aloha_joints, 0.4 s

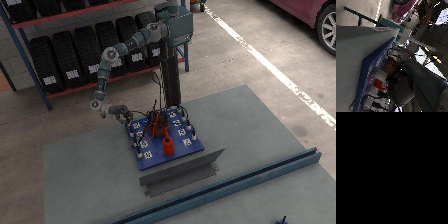R joints 69 84 -119 51 24 82 -26, 447 -570 62, 95 12 -29, -13 99 0, 3, tips 17 34 105, 19 59 109, 6 46 62, -10 43 56, -22 42 51. Torso joints 729. Base. Camera 1709 -875 1283, -67 30 -68, 48 87 -9
[1.213, 1.462, -2.081, 0.884, 0.421, 1.432, -0.462, 0.03, 0.017, 0.034, 0.105, 0.019, 0.059, 0.109, 0.006, 0.046, 0.062, -0.010, 0.043, 0.056, -0.022, 0.042, 0.051, 0.729, 0.000, 0.000, 0.000]

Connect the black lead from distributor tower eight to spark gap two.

[1.165, 1.424, -2.093, 0.830, 0.470, 1.457, -0.488, 0.00, 0.019, 0.048, 0.097, 0.022, 0.040, 0.096, 0.006, 0.046, 0.063, -0.010, 0.043, 0.055, -0.021, 0.042, 0.051, 0.729, 0.000, 0.000, 0.000]
